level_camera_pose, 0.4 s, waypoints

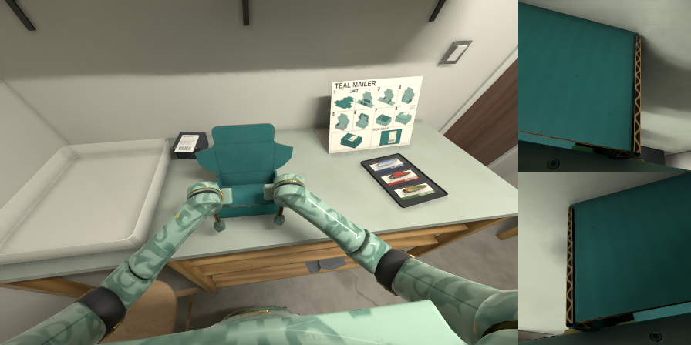R 65 523 372, -5 81 58, -100 0 -8, 10. L -144 521 351, -6 80 60, -99 0 -10, 10. Base. Head -6 49. Camera 549, 0 75 66, 100 0 0
R516631343495581558400500492010 L464630338494580560401500490010 B500500500 E500500

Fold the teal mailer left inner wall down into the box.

R517624343495582558400500491031 L464627338495580560400501491032
